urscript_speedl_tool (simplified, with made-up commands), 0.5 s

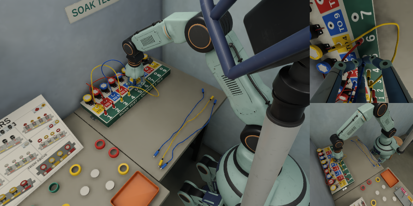R -120 713 738, -10 99 11, 10 12 -99, 3, tips 0 -6 145, 13 6 146, -8 3 146. Base. Camera 781, -2 76 65, 100 3 0

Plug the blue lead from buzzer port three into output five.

speedl(in_tool([0.002, 0.003, 0.028, 0.00, 0.00, 0.00]), a=5)
rq_move(229)
set_thumb([0.000, 0.011, -0.010])
set_index([-0.014, -0.008, -0.014])
set_middle([0.013, -0.007, -0.015])
set_base([0.000, 0.000, 0.000])
